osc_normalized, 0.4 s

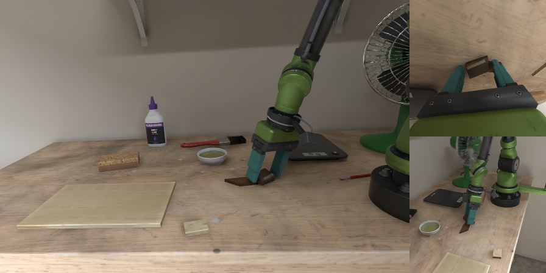R 274 -107 23, 25 -12 -96, 82 55 14, 64. Camera 366 444 284, 7 -95 -29, -100 -6 -6

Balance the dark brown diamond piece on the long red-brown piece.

[0.000, 0.000, 0.008, 0.000, 0.000, 0.000, 0.02]
